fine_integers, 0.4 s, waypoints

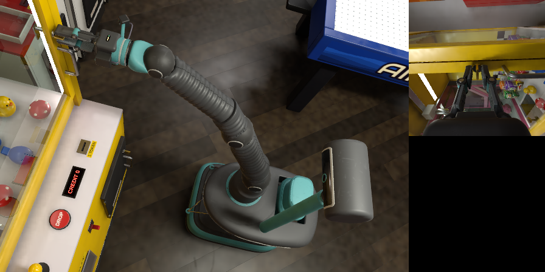R 747 20 1266, 100 1 1, 1 0 -100, 19. Camera 429 526 2012, -8 -42 -91, -96 -20 17
74667,1967,126595,-12067,11997,-12082,1903

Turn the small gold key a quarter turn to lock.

74730,2006,126538,-12074,12001,-12084,1
